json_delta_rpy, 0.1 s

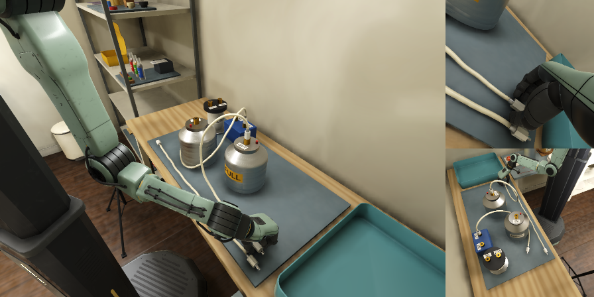R 165 -457 33, -7 -10 -99, 84 -54 0, 32, tips 20 30 149, 31 81 150, 8 82 150, -14 49 80. Base. Camera -218 -505 712, 73 31 -61, 38 -92 -2

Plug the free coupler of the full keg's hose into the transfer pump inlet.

{"arm": {"grip": 0.21, "thumb": {"thumb_x": 0.1, "thumb_y": 2.0, "thumb_z": 0.0}, "index": {"index_x": 0.1, "index_y": -2.1, "index_z": -0.3}, "middle": {"middle_x": 0.0, "middle_y": -2.1, "middle_z": 0.0}}}
